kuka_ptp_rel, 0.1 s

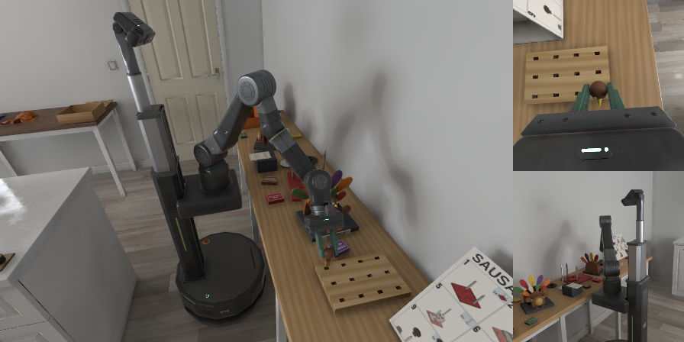R joints 49 49 85 -50 28 82, 390 -572 101, 0 -56 -83, -100 0 0, 32. Torso joints 455. Base. Camera 107 -1051 744, 13 84 -53, 98 -19 -5

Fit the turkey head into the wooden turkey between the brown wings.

PTP_REL {A1 -0.37, A2 -2.48, A3 -0.28, A4 3.47, A5 1.45, A6 -4.80}
GRIP(0.0)
